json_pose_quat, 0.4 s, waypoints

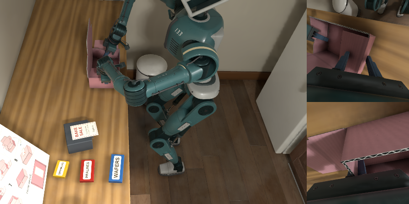R 467 -201 19, 42 0 -91, 0 100 0, 3. L 449 25 75, 1 -46 -89, -2 89 -46, 51. Base. Camera 391 1154 1227, -12 -64 -76, -99 7 10
{"right": {"position": [0.467, -0.201, 0.019], "rotation": [0.213, 0.000, 0.977, -0.001], "gripper": 0.003}, "left": {"position": [0.449, 0.025, 0.075], "rotation": [0.001, -0.012, 0.972, -0.236], "gripper": 0.051}, "base": [0.000, 0.000, 0.000]}

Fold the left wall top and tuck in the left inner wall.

{"right": {"position": [0.467, -0.205, 0.011], "rotation": [0.212, 0.000, 0.977, -0.003], "gripper": 0.000}, "left": {"position": [0.452, 0.024, 0.053], "rotation": [0.002, -0.012, 0.999, -0.049], "gripper": 0.044}, "base": [0.000, 0.000, 0.001]}
